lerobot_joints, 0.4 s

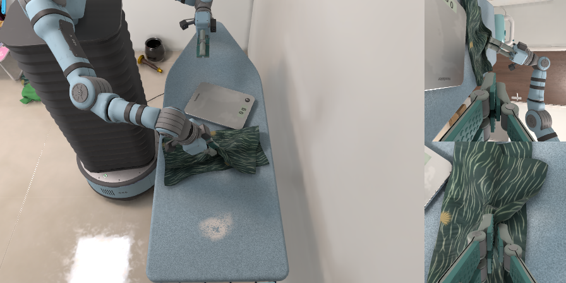R joints 30 55 55 68 -77 -34, 454 -546 943, 46 16 -87, 11 -99 -13, 3. L joints 63 -21 10 71 -74 -15, 471 -201 1031, -14 -97 -22, -7 -21 97, 0. Torso joints 400. Camera 379 -1061 1735, 8 56 -82, 99 -14 1
{"right_j1.pos": 29.6, "right_j2.pos": 55.0, "right_j3.pos": 54.7, "right_j4.pos": 67.7, "right_j5.pos": -77.1, "right_j6.pos": -34.1, "right_grip.pos": 3, "left_j1.pos": 63.5, "left_j2.pos": -20.8, "left_j3.pos": 9.5, "left_j4.pos": 71.5, "left_j5.pos": -74.3, "left_j6.pos": -15.1, "left_grip.pos": 0, "t1.pos": 400.3}

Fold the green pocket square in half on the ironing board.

{"right_j1.pos": 41.7, "right_j2.pos": 47.8, "right_j3.pos": 41.1, "right_j4.pos": 52.4, "right_j5.pos": -79.9, "right_j6.pos": -36.7, "right_grip.pos": 0, "left_j1.pos": 65.2, "left_j2.pos": -20.8, "left_j3.pos": 5.9, "left_j4.pos": 72.6, "left_j5.pos": -73.6, "left_j6.pos": -17.1, "left_grip.pos": 0, "t1.pos": 400.3}
